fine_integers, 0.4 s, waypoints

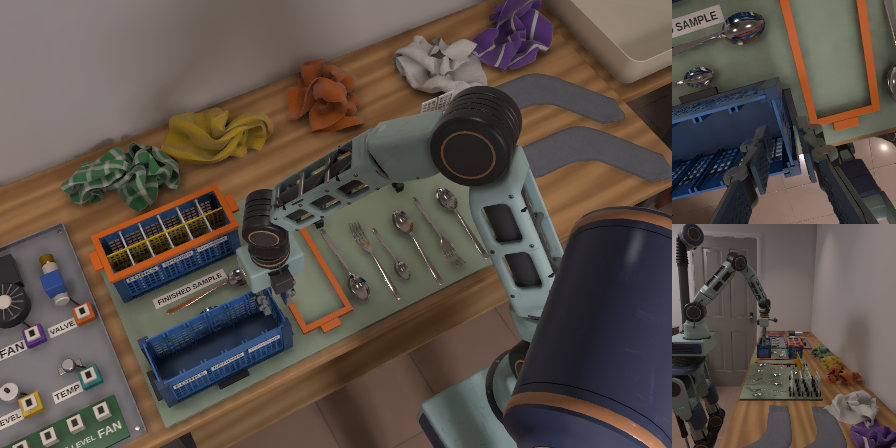R 401 268 971, 0 0 -100, -2 -100 0, 28. Base. Camera -107 456 2134, 44 -27 -86, -49 -87 2
40108,26765,97146,31412,-293,53,2800,0,0,0

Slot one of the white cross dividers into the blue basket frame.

45151,21277,100298,31227,-4318,-135,2800,-6,-13,0
